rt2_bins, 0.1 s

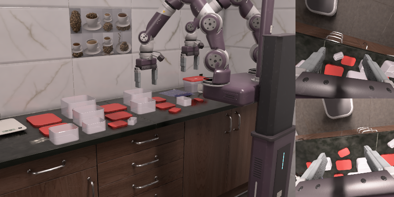R 348 39 1132, 0 0 -100, 0 100 0, 94. L 336 367 1094, 0 0 -100, 0 100 0, 94. Base. Camera -808 1352 1411, 73 -63 -25, -66 -75 0

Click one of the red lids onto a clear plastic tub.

0 132 122 124 128 128 128 0 128 128 128 128 128 128 0 128 128 128
